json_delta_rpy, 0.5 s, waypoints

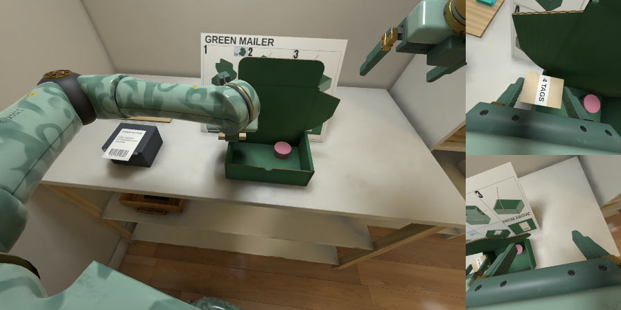R 620 -160 292, 50 6 -87, 13 -99 0, 110. L 550 156 110, 58 20 -79, 32 -95 -1, 75. Base. Camera 179 25 473, 60 21 -77, 33 -94 0

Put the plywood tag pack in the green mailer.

{"right": {"position": {"x": -0.1, "y": -0.1, "z": 0.0}}, "left": {"position": {"x": 19.2, "y": -64.2, "z": -7.3}, "rotation": {"roll": -0.9, "pitch": 0.7, "yaw": -6.1}, "grip": 0.59}}
